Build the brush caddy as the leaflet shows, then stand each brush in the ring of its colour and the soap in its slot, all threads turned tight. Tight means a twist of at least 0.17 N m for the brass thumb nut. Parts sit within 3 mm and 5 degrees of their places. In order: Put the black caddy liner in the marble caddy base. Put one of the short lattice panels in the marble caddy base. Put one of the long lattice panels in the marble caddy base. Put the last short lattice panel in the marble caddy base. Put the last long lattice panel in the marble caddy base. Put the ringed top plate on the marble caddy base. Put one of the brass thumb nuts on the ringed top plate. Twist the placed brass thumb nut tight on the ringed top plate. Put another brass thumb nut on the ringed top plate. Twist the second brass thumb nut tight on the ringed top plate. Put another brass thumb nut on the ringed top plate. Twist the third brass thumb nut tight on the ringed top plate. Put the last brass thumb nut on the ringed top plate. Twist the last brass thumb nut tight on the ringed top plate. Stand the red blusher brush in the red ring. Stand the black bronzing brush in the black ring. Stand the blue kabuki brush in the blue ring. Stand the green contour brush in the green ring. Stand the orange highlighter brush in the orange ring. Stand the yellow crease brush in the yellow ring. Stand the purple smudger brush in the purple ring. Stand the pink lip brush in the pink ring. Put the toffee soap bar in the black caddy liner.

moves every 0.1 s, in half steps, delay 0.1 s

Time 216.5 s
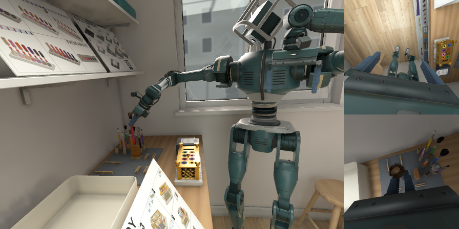C514 R444567480435575513519499598014e500514543 L595524393500600501416500555110e666484377

R592494437500486498500
R594494439500486498500
R594492443500486500500
R598492445500486500500
R598492449500486500500
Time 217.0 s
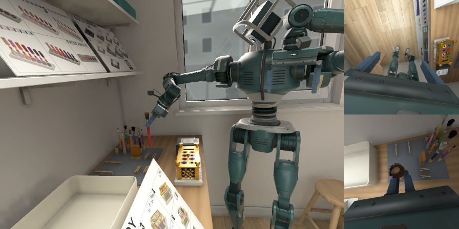C514 R469565464435576504506500600014e497517535 L595524393500600501416500555110e666484377

R600492451500486500500
R602492453500486500500
R600496457500486500500e494518434
R600502461500486498500e496516432
R590524468500488498500e500514432
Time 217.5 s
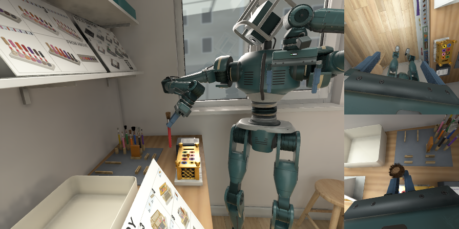C514 R498564451435576495492500600014e495523519 L595524393500600501416500555110e666484377

R574546476500490500500e502508438
R544552486e500498458
R518542494500496500500e500492478
R504524500
R500508500
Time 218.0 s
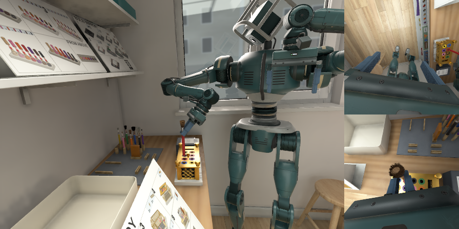C514 R506574448435576492488500599014e495523509 L595524393500600501416500555110e666484377

hold
R500500500
R500502500
R500512500
R500524500500500498500
R502530500
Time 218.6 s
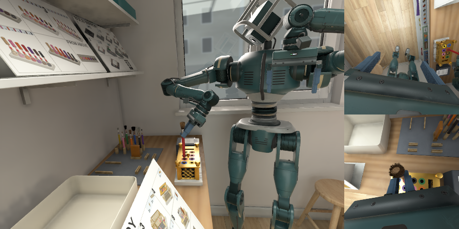C514 R506577448436576492488500599014e496524509 L595524393500600501416500555110e666484377

R502534502
R500544500
R498554500
R500552500
R502544500
